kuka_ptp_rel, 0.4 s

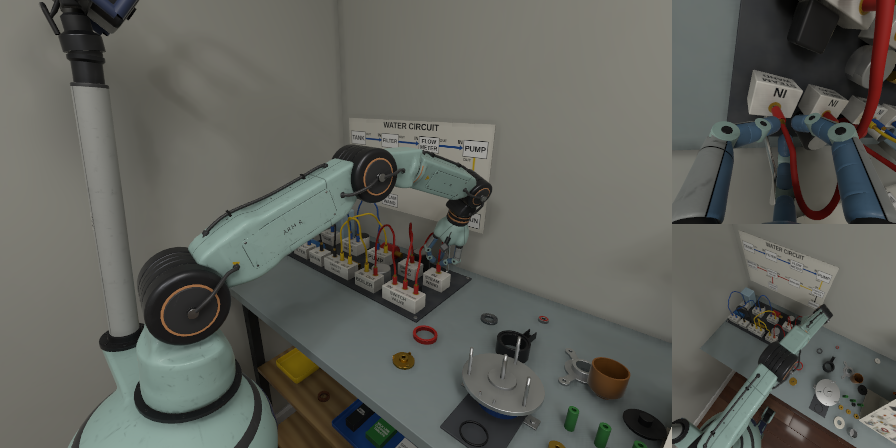R joints 9 57 48 23 68 -97, 670 -23 91, 7 34 -94, 18 92 34, 15, tips 0 -13 144, 14 10 146, -13 10 146. Torso joints 274. Base. Camera -153 -513 590, 61 70 -38, 74 -67 -5

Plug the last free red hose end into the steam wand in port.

PTP_REL {A1 0.21, A2 -0.48, A3 1.24, A4 0.14, A5 -0.62, A6 -0.53}
GRIP(11.6)
SET_thumb({thumb_x 0.0, thumb_y 2.0, thumb_z 1.1})
SET_index({index_x -2.4, index_y -3.2, index_z 0.0})
SET_middle({middle_x 2.0, middle_y -3.5, middle_z 1.1})
